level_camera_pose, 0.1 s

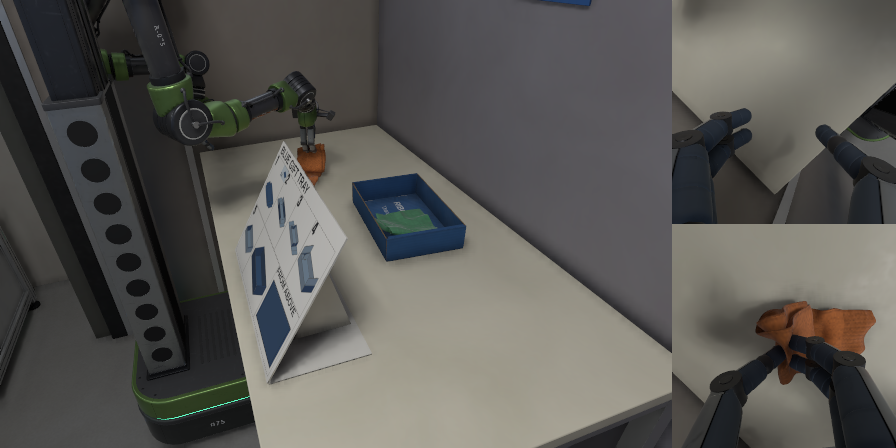R -98 527 1308, 2 98 18, -15 18 -97, 1, tips 0 -6 146, 12 12 147, -12 11 147. L -403 512 1369, 34 93 15, -59 34 -74, 66, tips 0 42 146, 12 -41 146, -12 -41 147. Base. Camera 625, -2 53 85, 100 4 0
R475632577502598518485518403001t500500500i500500500m500500500 L399628592534593515441534426066t500500500i500500500m500500500 B500500500

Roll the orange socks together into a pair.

R475631575505593536486536408000t500520489i500485493m500483493 L399628592534593515441534426067
